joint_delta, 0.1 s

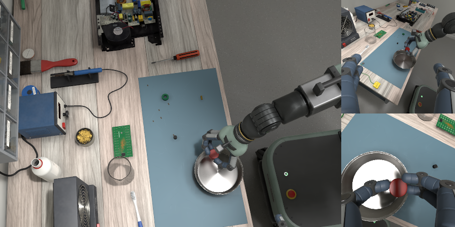R joints -15 83 62 -2 -51 76, 639 -23 79, 52 11 -85, 44 -88 16, 20, tips 0 -21 130, 12 14 130, -12 19 131. L joints 28 96 123 59 -99 10, 604 228 276, 31 -80 -52, -89 -43 13, 126, tips 0 75 145, 12 -74 147, -12 -74 147. Torso joints 701. Camera 774 231 1121, -3 -36 -93, -99 13 -2

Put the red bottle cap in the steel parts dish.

R462488509488511527485t500504498i500500500m500494498
